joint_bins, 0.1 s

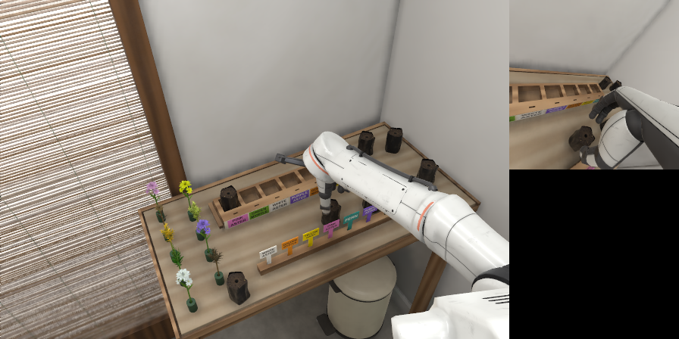R joints -8 -7 114 -53 65 52, 563 -18 117, 0 1 -100, 70 -71 -1, 65, tips 21 23 177, 34 109 178, 9 109 178, -14 57 94, -30 55 84. Torso joints 341. Base. Camera -79 356 918, 70 -19 -68, -33 -94 -8

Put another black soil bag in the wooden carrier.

128 128 128 128 128 128 121 128 128 128 128 128 128 128 128 128 128 128 128 128 128 128 128 128 128 128
